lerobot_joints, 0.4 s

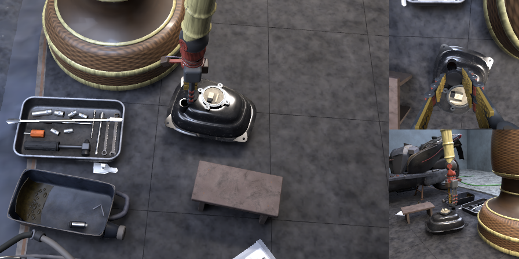R joints -40 91 4 91 -4 -6 -51, 371 289 193, 0 1 -100, -100 -8 0, 41. Torso joints 22. Camera 1262 286 1579, -48 1 -88, -6 100 5
{"j1.pos": -40.0, "j2.pos": 90.8, "j3.pos": 4.2, "j4.pos": 90.7, "j5.pos": -3.7, "j6.pos": -6.3, "j7.pos": -50.9, "grip.pos": 31, "t1.pos": 21.7}

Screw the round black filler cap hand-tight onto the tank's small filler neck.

{"j1.pos": -38.1, "j2.pos": 93.8, "j3.pos": 4.4, "j4.pos": 87.6, "j5.pos": -4.0, "j6.pos": -6.4, "j7.pos": -52.6, "grip.pos": 28, "t1.pos": 21.7}
